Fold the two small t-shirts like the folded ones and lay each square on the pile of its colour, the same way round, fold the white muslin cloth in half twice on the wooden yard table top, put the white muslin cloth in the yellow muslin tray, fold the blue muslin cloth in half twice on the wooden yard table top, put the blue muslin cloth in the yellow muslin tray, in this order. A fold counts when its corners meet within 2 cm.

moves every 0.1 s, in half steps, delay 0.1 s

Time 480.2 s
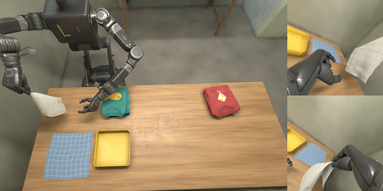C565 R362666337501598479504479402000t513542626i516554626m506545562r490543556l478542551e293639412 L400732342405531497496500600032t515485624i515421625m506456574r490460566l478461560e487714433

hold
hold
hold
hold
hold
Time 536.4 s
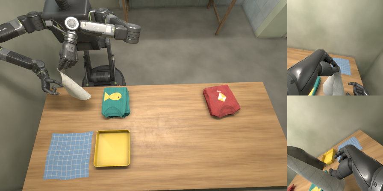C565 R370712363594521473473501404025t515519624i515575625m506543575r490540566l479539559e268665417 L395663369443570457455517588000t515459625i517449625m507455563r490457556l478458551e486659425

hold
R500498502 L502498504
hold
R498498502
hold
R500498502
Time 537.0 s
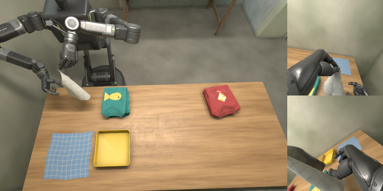C565 R370712363594521473473501404025t515519624i515575625m506543575r490540566l479539559e268666417 L396663369443570457455517588000t515459625i517449625m507455563r490457556l478458551e486659425

hold
hold
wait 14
R506498500i500499500
R512498499t500501500i500499500
R518500495t500505499i500495499m500500499r500500499 L502498502
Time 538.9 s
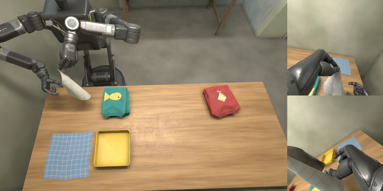C565 R370712363594521473473501404025t515519624i515574625m506543575r490540566l479539559e268666417 L396663369443570457455517588000t515459625i517449625m507455563r490457556l478458551e486659425

R525502494t500502500i500498500
R531502492t500504500i500496500
R535502491t501509499i501492499m500500497r500500498l500501498
R537504491t500501500i500499500m500500501r500500501l500501500
R535504490t500506499i500494499m500500499r500500499l500500499
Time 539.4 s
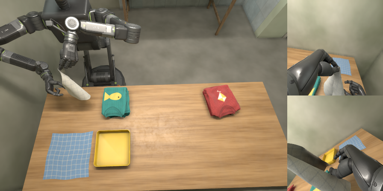C565 R377713361594521474473501404016t515525624i516569625m506543573r490540565l479539559e274666412 L396663369443570457455517588000t515459625i517449625m507455563r490457556l478458551e486659425

R533502492t499496501i499503501m500500502r500500501l500500501
R527502492t500498500e529494482
R518500495i500503501l500500501 Le500492504
R512500497t500499500
hold
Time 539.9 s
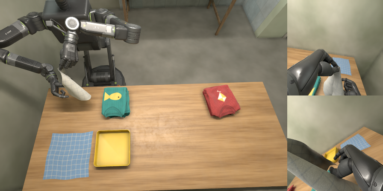C565 R384715358594521474473501404016t515525624i515570626m506543574r490540566l479539559e282666406 L396663369443570457455517588000t515459625i517449625m507455563r490457556l478458551e486659425

R502500502
hold
hold
hold
hold
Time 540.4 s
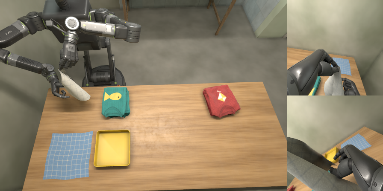C565 R385715358594521473473501404017t515525624i516570626m506543574r490540566l479539559e283666406 L396663369443570457455517588000t515459625i517449625m507455563r490457556l478458551e486658426

hold
R500498502
hold
hold
hold
